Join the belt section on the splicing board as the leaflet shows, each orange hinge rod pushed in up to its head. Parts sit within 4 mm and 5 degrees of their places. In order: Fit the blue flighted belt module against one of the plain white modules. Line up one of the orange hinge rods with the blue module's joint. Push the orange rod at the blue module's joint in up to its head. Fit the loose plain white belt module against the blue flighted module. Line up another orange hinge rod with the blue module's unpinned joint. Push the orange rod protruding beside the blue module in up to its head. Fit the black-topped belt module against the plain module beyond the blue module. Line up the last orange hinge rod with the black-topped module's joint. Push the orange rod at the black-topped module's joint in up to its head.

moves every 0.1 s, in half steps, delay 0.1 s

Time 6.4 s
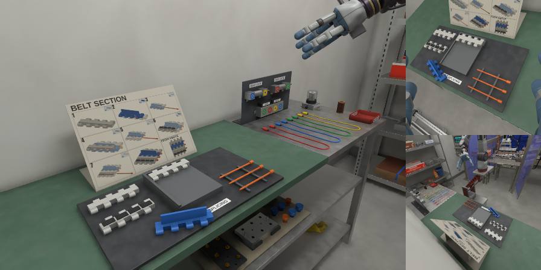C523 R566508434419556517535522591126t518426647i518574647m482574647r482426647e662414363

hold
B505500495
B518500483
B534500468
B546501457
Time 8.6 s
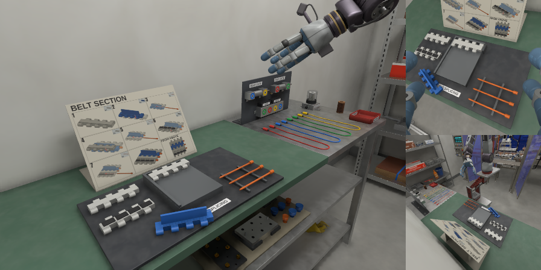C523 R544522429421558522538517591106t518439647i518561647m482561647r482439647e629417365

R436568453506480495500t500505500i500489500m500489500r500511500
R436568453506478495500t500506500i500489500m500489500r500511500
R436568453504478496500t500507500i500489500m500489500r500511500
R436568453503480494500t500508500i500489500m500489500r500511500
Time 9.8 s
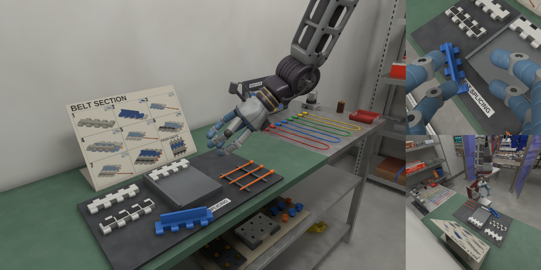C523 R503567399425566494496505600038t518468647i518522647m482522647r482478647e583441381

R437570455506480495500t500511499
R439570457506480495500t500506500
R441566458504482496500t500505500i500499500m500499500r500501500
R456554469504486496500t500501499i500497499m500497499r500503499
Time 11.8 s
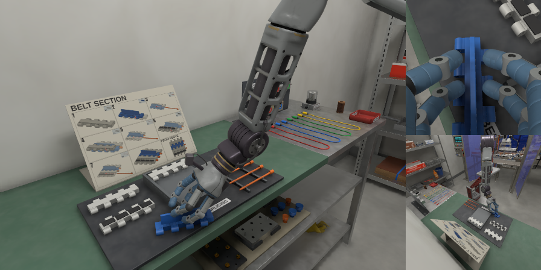C523 R481602384431570483476499597019t518482646i518518646m482518646r482482646e558470380

hold
Rt500503500i500498500m500498500r500502500
Rt500505500i500496500m500496500r500504500
hold
Rt500505500i500496500m500496500r500504500
Rt500505500i500496500m500496500r500504500
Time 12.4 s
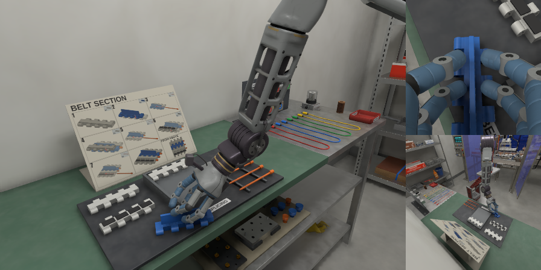C523 R481602384431570483476499597012t518487646i518514646m482514646r482486646e558470380

Ri500496500m500496500r500504500
Rt500505500i500496500m500496500r500504500
Rt500505500i500496500m500496500r500504500
Ri500496500m500496500r500504500
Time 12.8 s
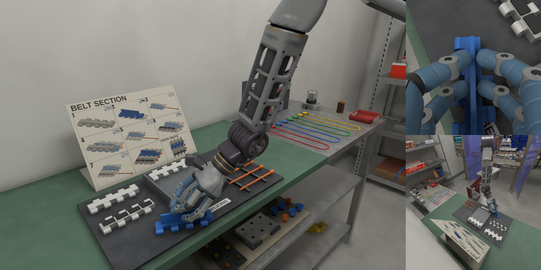C523 R481602384431570483476499597002t518492646i518510646m482510646r482490646e558470380

Rt500503500i500496500m500501500r500499500
Ri500495500m500501500r500499500
Rt500507497i500491496m500489496r500511496
Rt500510495i500487493m500484493r500516493
Rt500504498i500496497m500494498r500507498
R500492500i500496498
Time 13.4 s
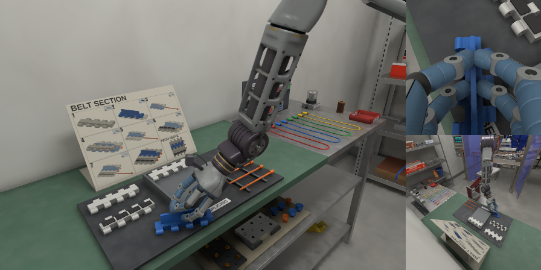C523 R481602384431570483476499597000t518496646i518507646m482509646r482491646e558470380

R500478500t500502498i500497498
R499458506500498500500m500494498
R496440519500496500500t500502499
R495438543500490500500
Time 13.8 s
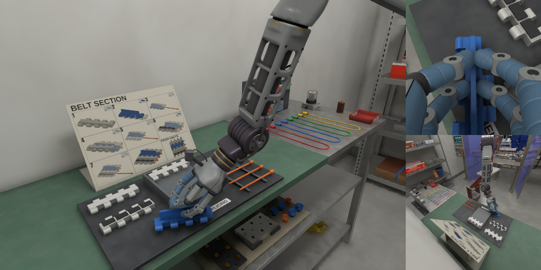C523 R481596385431570483475499597000t518495646i518508646m482509647r482491647e561464380

R490450574500482500500
R487468598500476500500t500503499
R488482606498474500500
R488492608500472500500i500496499
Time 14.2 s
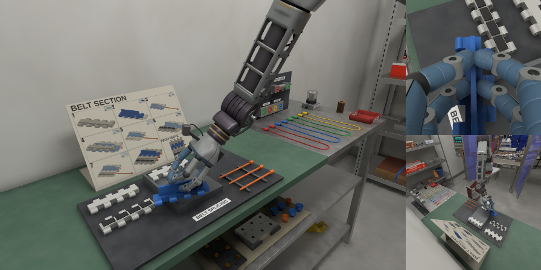C523 R479586401434570474462499593000t518495646i518508646m482509647r482491647e567465392

R490498608500472500500
R488504606500474500500
R487510604500476500500
R492514587500478500500
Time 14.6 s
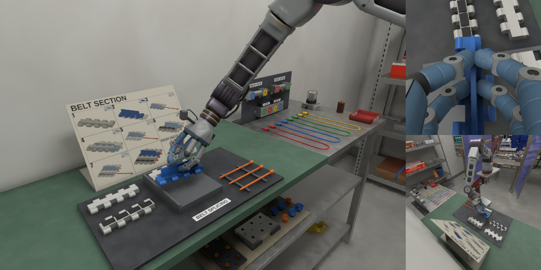C523 R477586423440570461445500584000t518495646i518508646m482509647r482491647e568479406

R495516563500484500500
R496514537500492500500
hold
Rt500502499
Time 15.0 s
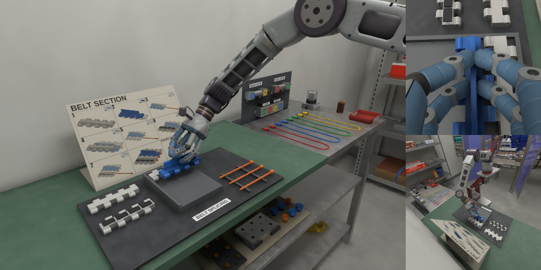C523 R476589435445570455437500578000t518495646i518508646m482509647r482491647e568490411

R500498500
hold
hold
hold
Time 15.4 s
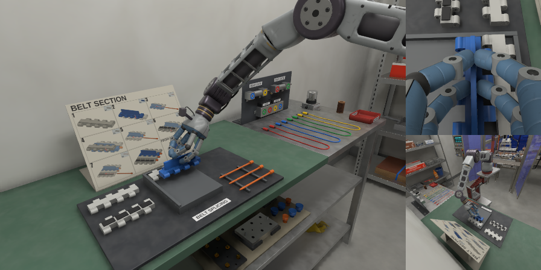C523 R476589435445570455437500578000t518495646i518508646m482509647r482491647e568489411

R489502493502498502500
R481506488
R480510486502500502500
R485510490
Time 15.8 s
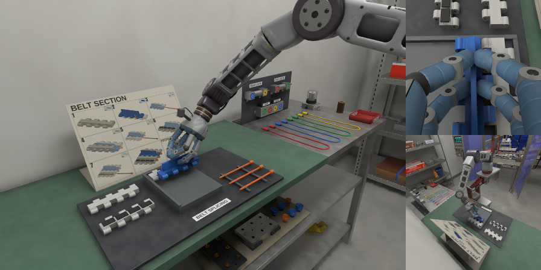C523 R474590433445570456437499577000t518495646i518508646m482509647r482491647e566491410

R491510495
R496512500
R500512502
R500512500
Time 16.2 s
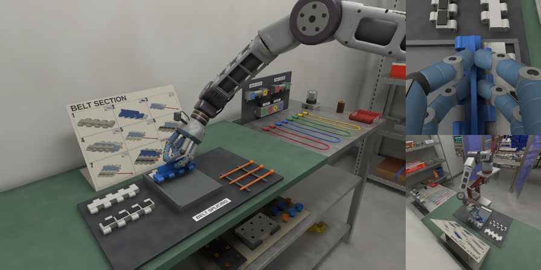C523 R472592432444570456437498578000t518495646i518508646m482509647r482491647e566493410

R502514500
R500516500
hold
R500506500
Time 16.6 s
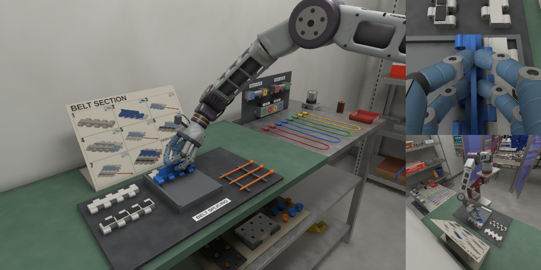C523 R472595432444570456437498578000t518495646i518508646m482509647r482491647e565495410

hold
hold
R502498500502498502500
R502496500506498501500
R500498498508498497500
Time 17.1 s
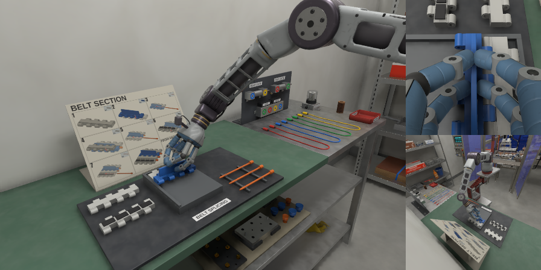C523 R473595433444571457436496577000t518495646i518508646m482509647r482491647e565494410

R496502496508500495500
R496506498504500496500
R498508498502500498500
Ri500497499
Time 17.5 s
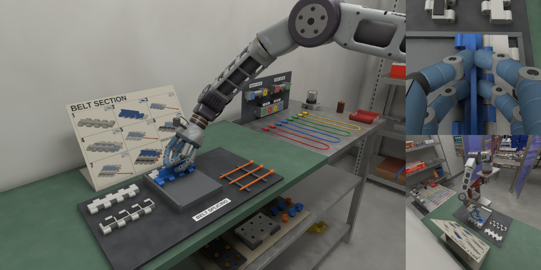C523 R472596432446574459436496577000t518495646i518508646m482509647r482491647e564494409

hold
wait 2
Rt500498499i500500499m500497498r500502498
Rt500492500i500506500m500503499r500497499
Rt500488501i500510501m500507500r500493500
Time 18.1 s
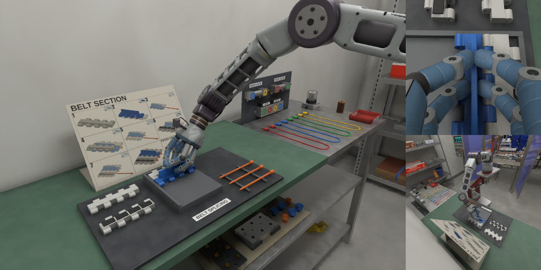C523 R472596432446574460436495577000t518494646i518508646m482509647r482491647e564494409

Rt500490501i500509501m500508500r500492500
hold
Rm500503500r500497500
hold
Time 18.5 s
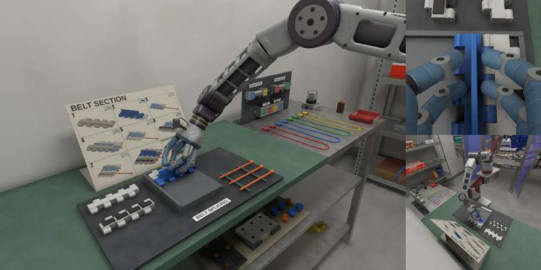C523 R472596432446574459436495577018t518483647i518517647m482517646r482483646e564494409

R502498502
R504484504t500501500
R509466507i500499500
R519448508
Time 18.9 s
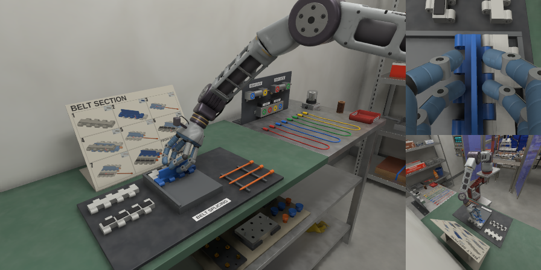C523 R473593433446574460436495577018t518483647i518518647m482517647r482483646e565491409

R532442513498500500500
R557450520494500503500
R582472527492500505500
R596492530491500507500
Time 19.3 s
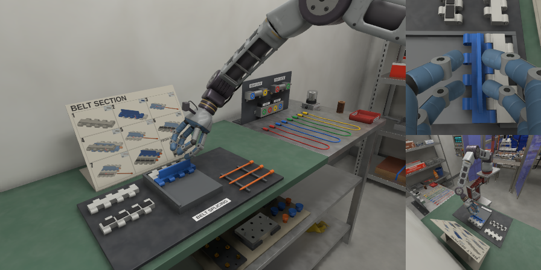C523 R484583437445572458436496577017t518483647i518517647m482517647r482483646e573480411

R596506530491500507500
R596516530491500507500
R596520530491498507500
R596524530491498507500
